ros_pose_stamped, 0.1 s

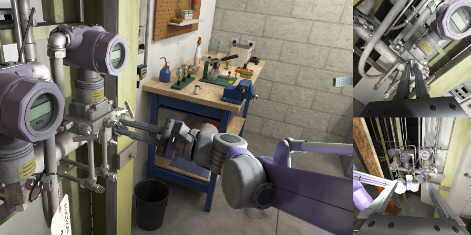R 249 -74 1368, 29 94 -20, 94 -32 -15, 80. L 483 299 1203, 68 73 -1, 48 -43 76, 10. Camera -60 426 1495, 82 -39 -42, -38 -92 10
right_pose: {position: {x: 0.2495, y: -0.0738, z: 1.3683}, orientation: {x: -0.656, y: -0.412, z: -0.478, w: 0.414}}
right_gripper: {position: 0.0800}
left_pose: {position: {x: 0.4828, y: 0.2994, z: 1.2028}, orientation: {x: 0.471, y: 0.532, z: 0.703, w: 0.017}}
left_gripper: {position: 0.0105}

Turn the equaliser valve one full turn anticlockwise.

right_pose: {position: {x: 0.2489, y: -0.0740, z: 1.3683}, orientation: {x: -0.656, y: -0.412, z: -0.478, w: 0.414}}
left_pose: {position: {x: 0.4827, y: 0.2995, z: 1.2045}, orientation: {x: 0.469, y: 0.530, z: 0.706, w: 0.018}}
left_gripper: {position: 0.0505}
